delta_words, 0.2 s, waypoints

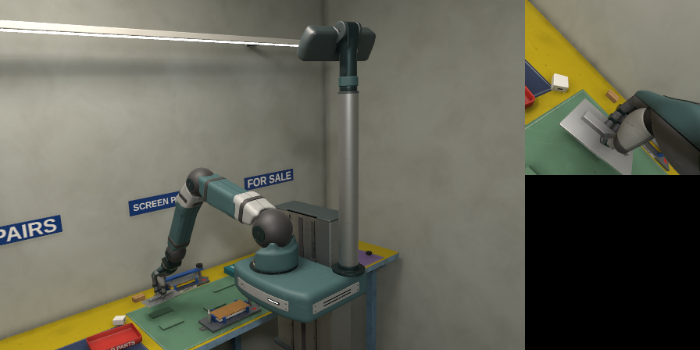R -445 783 1596, -1 100 1, -69 -2 72, 11, tips 15 33 124, 21 59 126, 4 60 125. Base. Camera 871, -1 19 98, 100 4 0

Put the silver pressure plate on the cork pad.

R up 27 tipaway 0 close 11t502520493i499486495m500495497 B500500500
